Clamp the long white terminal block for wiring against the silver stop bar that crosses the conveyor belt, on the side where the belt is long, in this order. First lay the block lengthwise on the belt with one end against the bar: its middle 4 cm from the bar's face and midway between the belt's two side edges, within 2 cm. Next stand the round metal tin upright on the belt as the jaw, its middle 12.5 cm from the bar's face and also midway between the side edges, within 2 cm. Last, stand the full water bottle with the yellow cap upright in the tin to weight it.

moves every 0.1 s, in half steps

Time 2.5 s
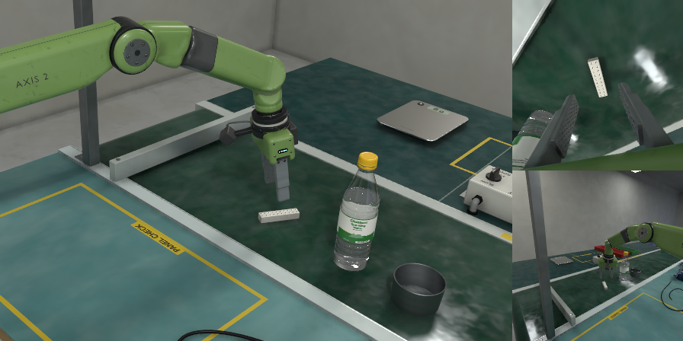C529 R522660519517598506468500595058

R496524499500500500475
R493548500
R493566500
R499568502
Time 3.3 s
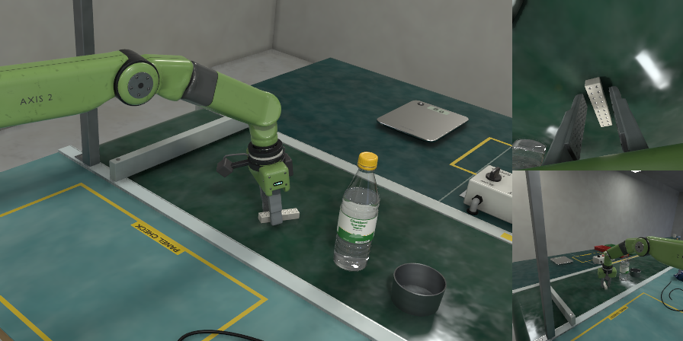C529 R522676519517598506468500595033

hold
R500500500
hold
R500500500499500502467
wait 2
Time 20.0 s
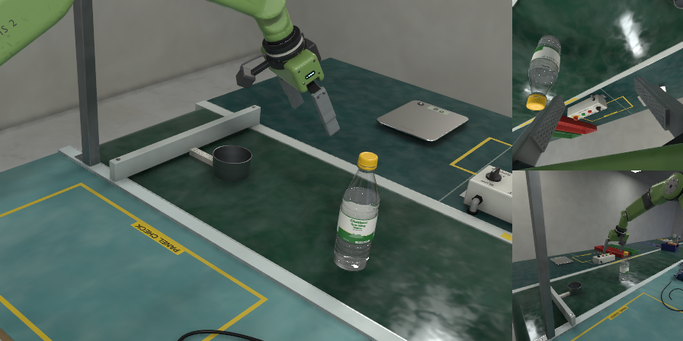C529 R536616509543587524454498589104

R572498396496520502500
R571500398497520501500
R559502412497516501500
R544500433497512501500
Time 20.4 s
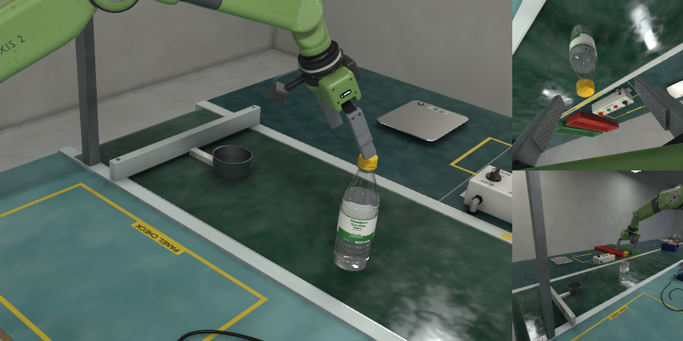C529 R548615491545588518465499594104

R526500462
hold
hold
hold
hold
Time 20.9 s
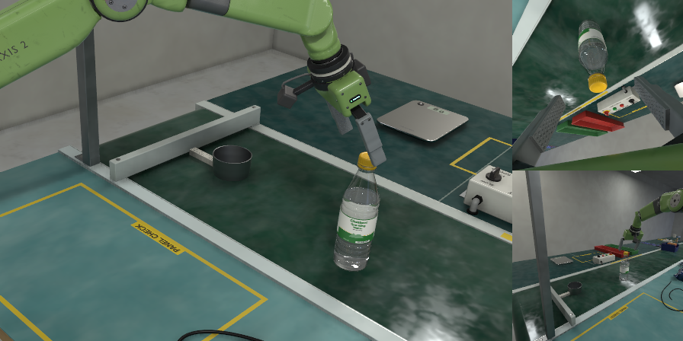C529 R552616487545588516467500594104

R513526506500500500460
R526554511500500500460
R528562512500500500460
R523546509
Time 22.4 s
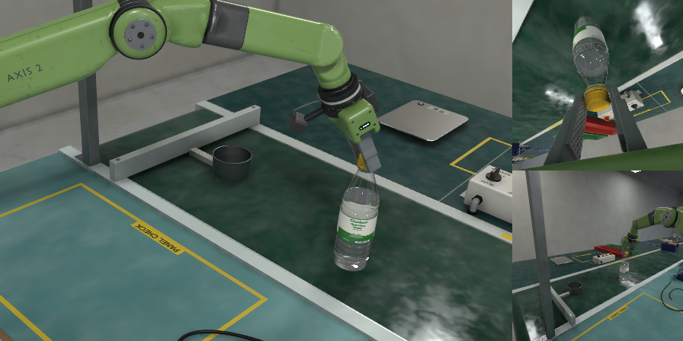C529 R557627489545588516467500594032

hold
hold
hold
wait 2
R499472502
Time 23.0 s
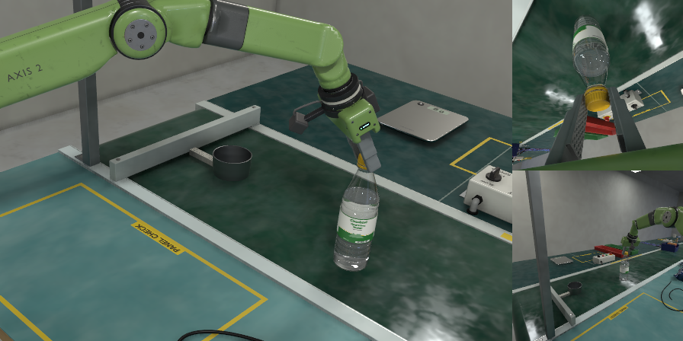C529 R557627489545588516467500594030

R494444505
R484424523498494499500
R466432545499490502500
R448454571499486502500
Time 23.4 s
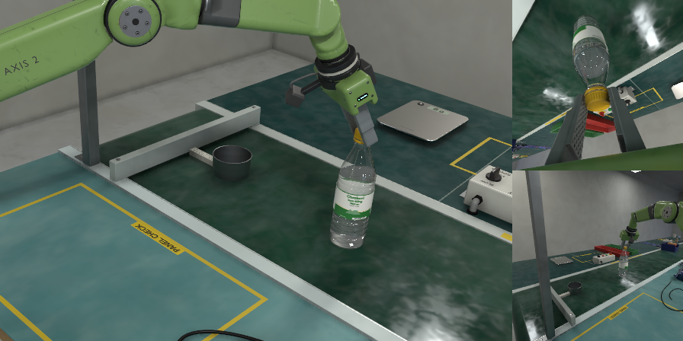C529 R554615494544588517464500593030

R438476583500482500500
R431492593500480500500
R431492593501480503500
R431494593501482503500
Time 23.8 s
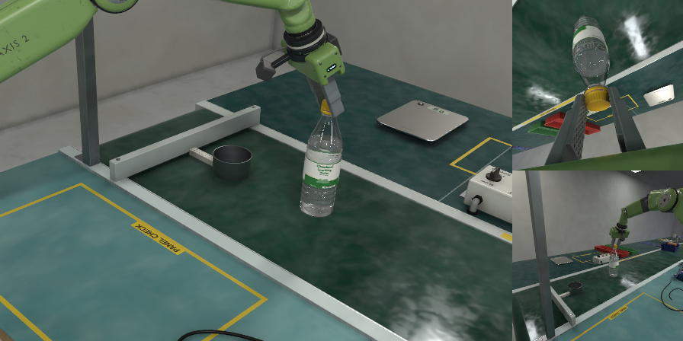C529 R540612512541589522452500588030

R431494593500480500500
R431494596500480500500
R430494595500480500500
R431494593502480501500
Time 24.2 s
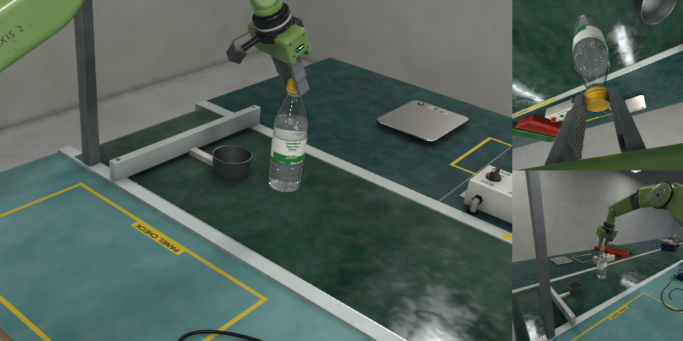C529 R526612531537589527440501580030

R431494593502480501500
R433494593503480499500
R432494594501480498500
R431494593501480498500
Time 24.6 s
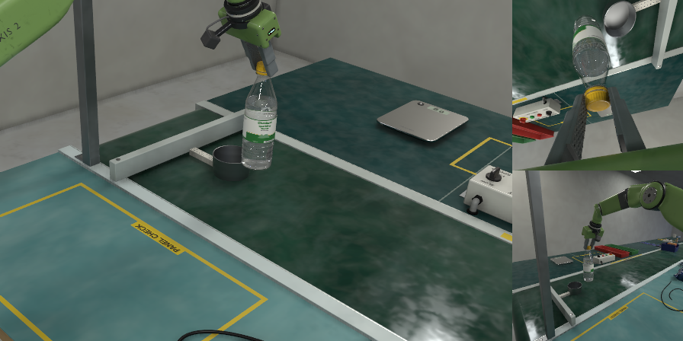C529 R512611551533589533430500571030

R434494588501482498500
R451504568503486499500
R469512544503490499500
R486510520
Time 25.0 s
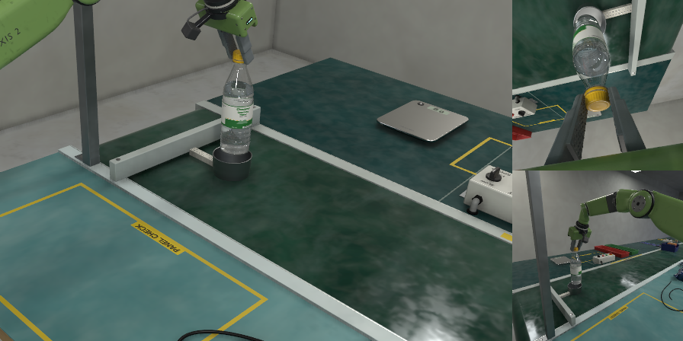C529 R502612565530588537423500563030

hold
hold
hold
hold
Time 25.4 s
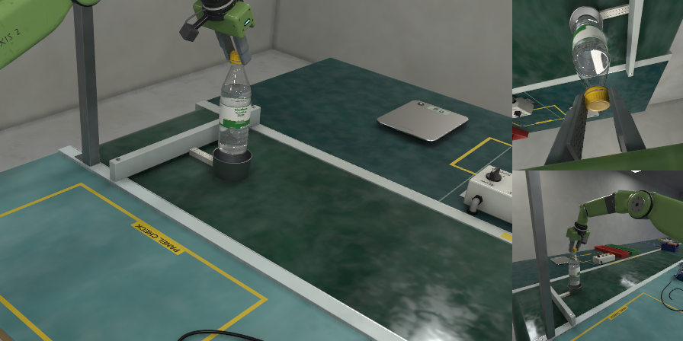C529 R501613566530588537422500563030

hold
hold
hold
R501530498
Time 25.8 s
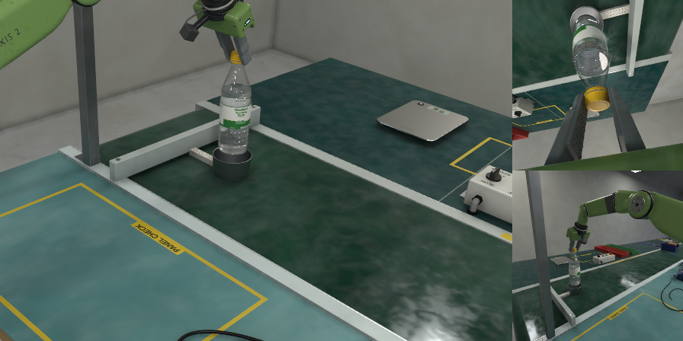C529 R501612566530588537422500563030

R502562501
R500572500
R500550500
R498526499
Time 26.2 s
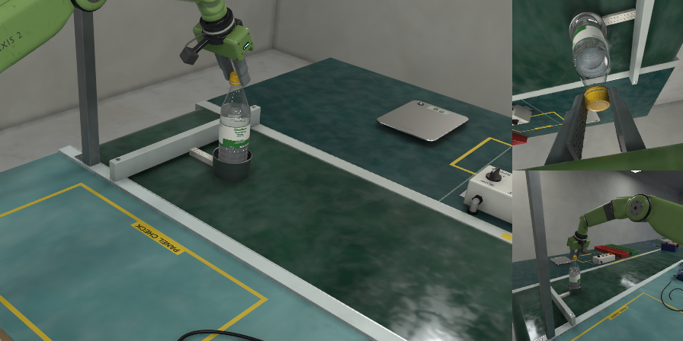C529 R501625566530588537422500563030

R500508500
hold
hold
hold
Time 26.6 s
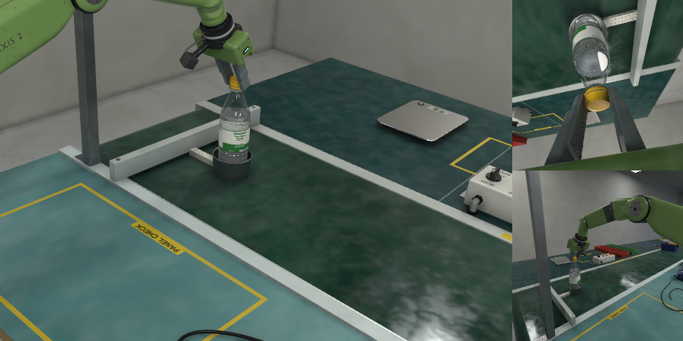C529 R501626566530588537422500563030

hold
hold
R499500502
hold
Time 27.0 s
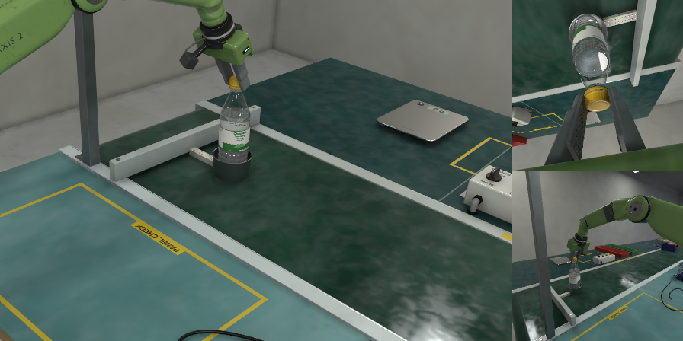C529 R501626566530588537422500563030

hold
hold
R500502500500500500532
hold
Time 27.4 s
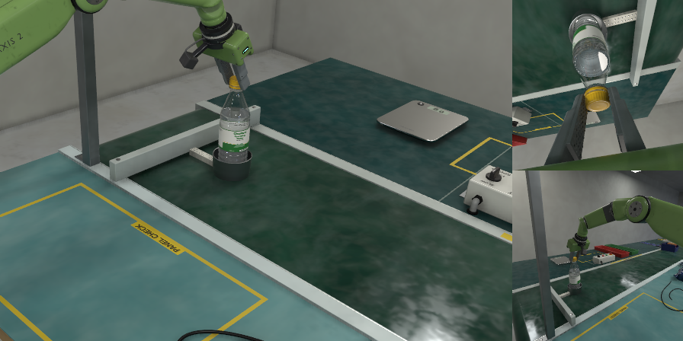C529 R501626566530588537422500563030

hold
hold
hold
hold
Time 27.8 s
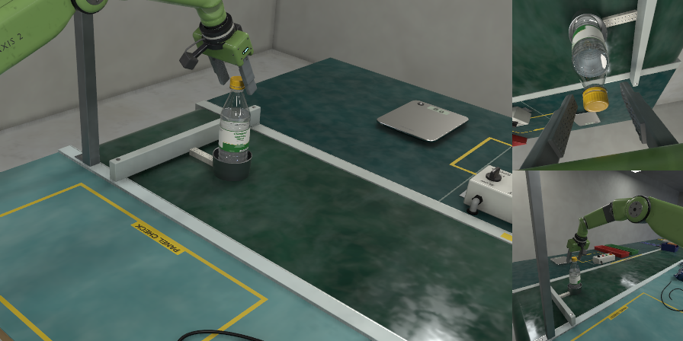C529 R501626566530588537422500563062

hold
hold
R498486499
R497460498
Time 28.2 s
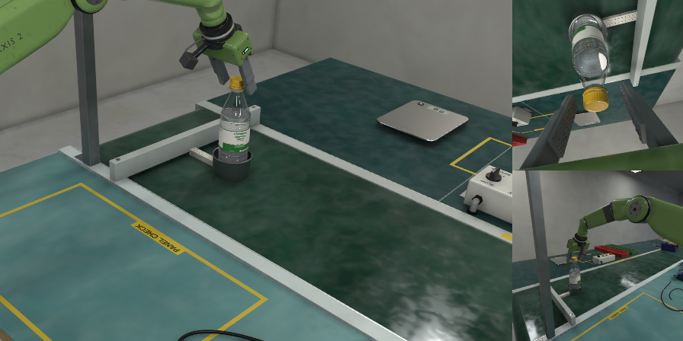C529 R501626566530588537422500563062

R489440485495500504500
R472436466488500511500
R455444445479500517500
R444458430474500521500
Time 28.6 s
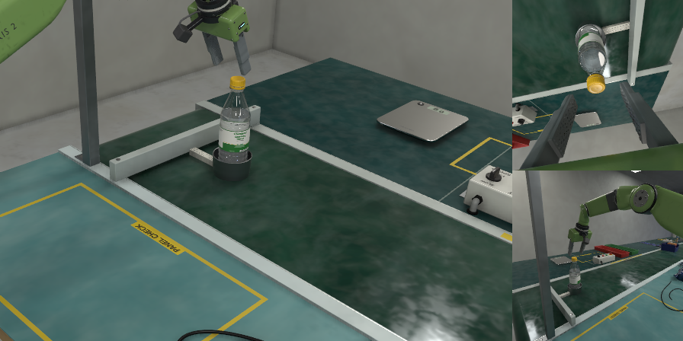C529 R496613560524592530422500563062

R442472429474500521500
R452480440479500517500
R468490461485500511500
R485496483
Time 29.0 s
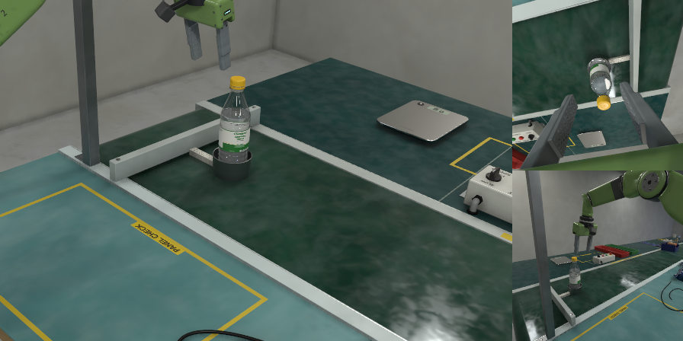C529 R487608548514598517422500563062

hold
hold
hold
hold
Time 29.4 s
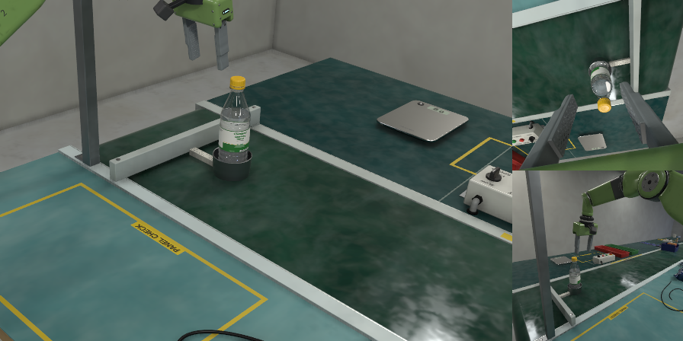C529 R486608548513598515422500563062

hold
hold
hold
hold
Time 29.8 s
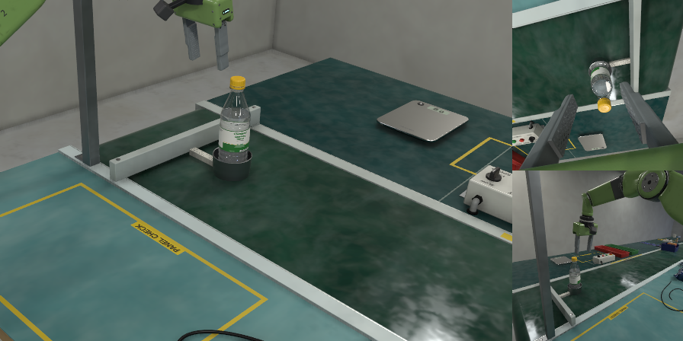C529 R486608548513598515422500563062

done
